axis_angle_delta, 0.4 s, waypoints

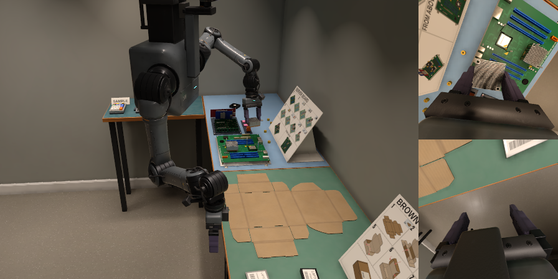R 313 -448 97, 0 0 -100, 24 -97 0, 94. L 284 441 143, 12 -17 -98, -81 -58 0, 59. Base. Camera 555 -1302 897, -26 86 -45, 96 28 -1

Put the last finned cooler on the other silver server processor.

right position: 0.0 0.0 0.0
left position: 1.7 -8.5 0.0; rotation: -0.13 -0.10 -0.99 13.5; gripper: 5.4
base: 0.0 0.0 0.0
